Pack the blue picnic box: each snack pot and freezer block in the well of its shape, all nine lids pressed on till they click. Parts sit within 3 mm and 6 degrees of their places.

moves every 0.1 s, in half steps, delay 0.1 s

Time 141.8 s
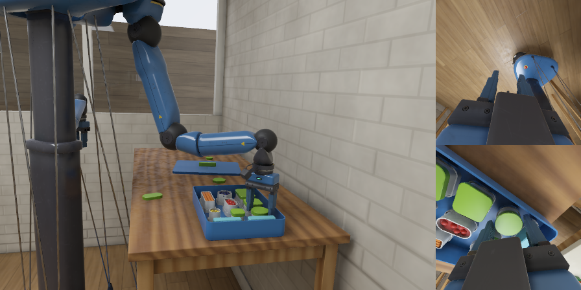C510 R537599493500600499583500445064e463546523 L326586658500600500589500455042e339551583

R487460549500494500500
R477482586500492500500
R471494603500492500500
R470498607502490501500
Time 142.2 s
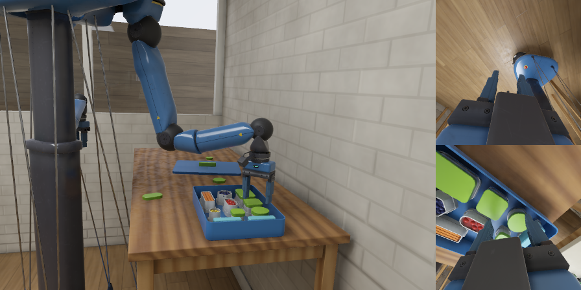C510 R534593506500600499586499448070e457548529 L326586658500600500589500455042e339551583

R470502607502490501500
R471502605502490501500
R471502605502490501500
R470502607502490501500
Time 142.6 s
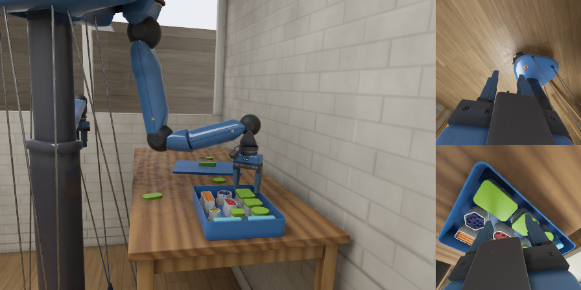C510 R527592530500600499589499455070e448550534 L326586658500600500589500455042e339551583

R470500607500490500500
R470500607500492500500
R470502607502492501500
R470502607502490501500
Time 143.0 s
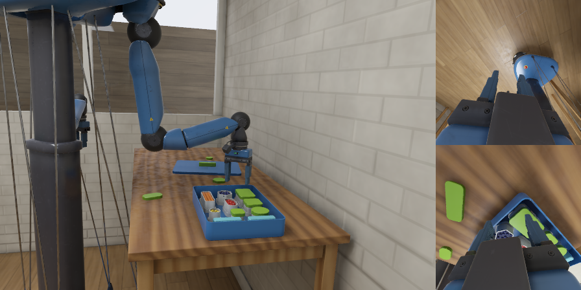C510 R520593553500600499592499461070e444550536 L326586658500600500589500455042e339551583

R473500606502490501500
R473500606502490501500
R470502607502490501500
R470504607502490501500
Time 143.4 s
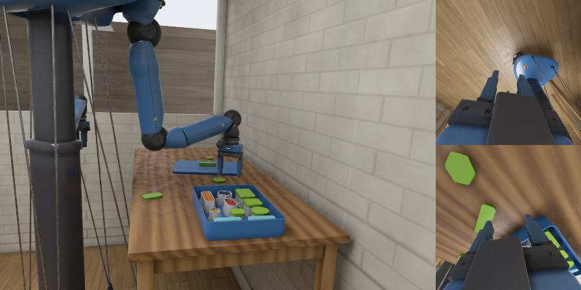C510 R514593576500600499595499468070e445550540 L326586658500600500589500455042e339551583

R473510604502492501500
R474518598502492501500
R478530584502492501500
R484538565502494501500
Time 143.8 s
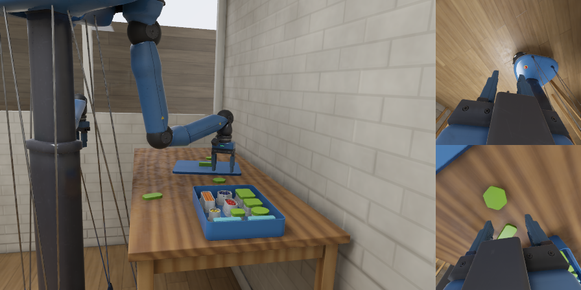C510 R508596598500600499597500474070e449549546 L326586658500600500589500455042e339551583

R489538539502496501500
R495532517
R498520505
R500508500
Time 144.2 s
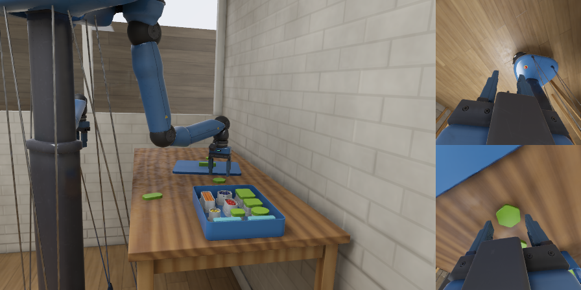C510 R506603605500600499597500477070e450548548 L326586658500600500589500455042e339551583

hold
hold
hold
R502514501
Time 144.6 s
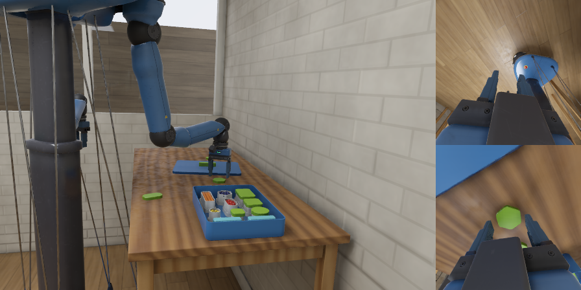C510 R506604605500600500597500477070e450549548 L326586658500600500589500455042e339551583

R504526502501500498500
R503524499
R501518498
R500510500
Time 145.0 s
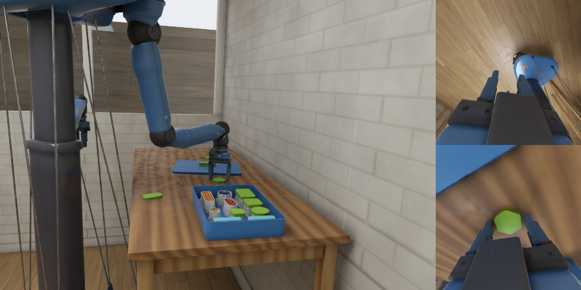C510 R506609605500600500597500477070e450549548 L326586658500600500589500455042e339551583

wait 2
R500500500500500500460
R500500500500500500460
R500500500500500500460
hold
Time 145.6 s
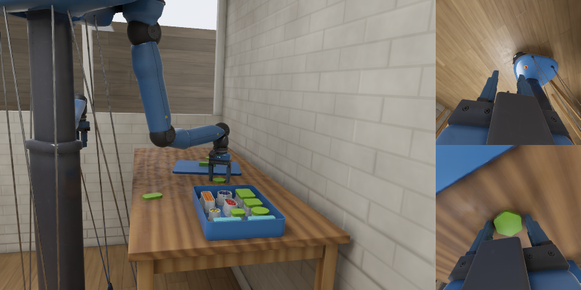C510 R506609605500600500597500477070e450549548 L326586658500600500589500455042e339551583

hold
R500498500500500500460
R500498500500500500490
R500498500500500500490
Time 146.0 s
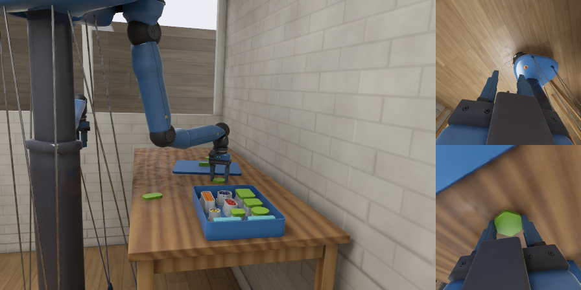C510 R506609605500600500597500477055e450549548 L326586658500600500589500455042e339551583

R499500497500500500490
hold
R500500500
hold
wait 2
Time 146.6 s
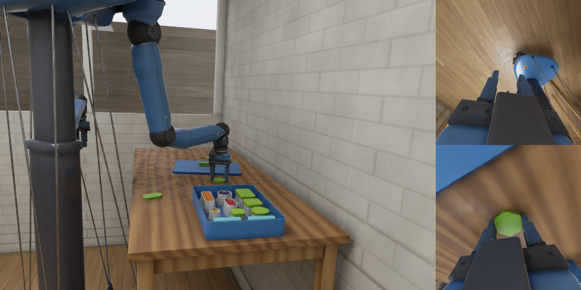C510 R506609605500600500597500477055e450549548 L326586658500600500589500455042e339551583

R500472500
R500446500500496500500
R501428498500486500500
R501424498499476502500
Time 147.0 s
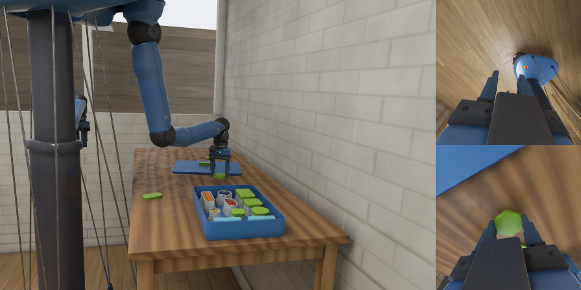C510 R506599605501600500598499481055e450549548 L326586658500600500589500455042e339551583

R503446499499474502500
R503474499499474502500
R503490499500478500500
R500496500500486500500
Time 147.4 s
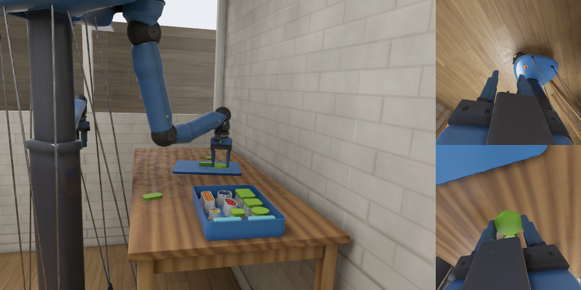C510 R507592605500600500600500500055e451548549 L326586658500600500589500455042e339551583

R500498500
R500498500500498500500
hold
hold
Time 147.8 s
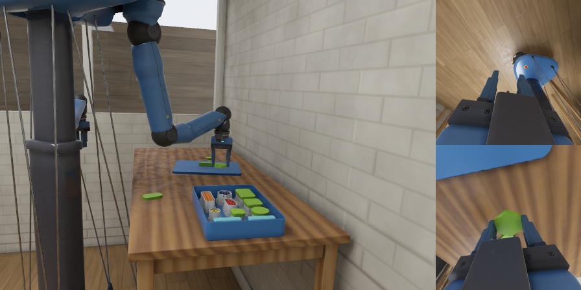C510 R507591605500600500600500503055e451548549 L326586658500600500589500455042e339551583

B501501498
B502504491
B505507480
B508510469
R499500502 B511513460
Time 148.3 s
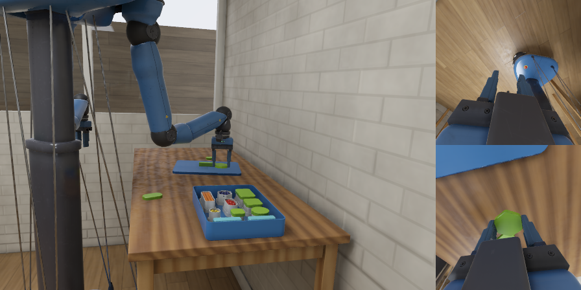C510 R508591601500600500600500499055e450548548 L330586663500600500587500452042e340551589

B514516451
B516518443
B518520436
B519522431
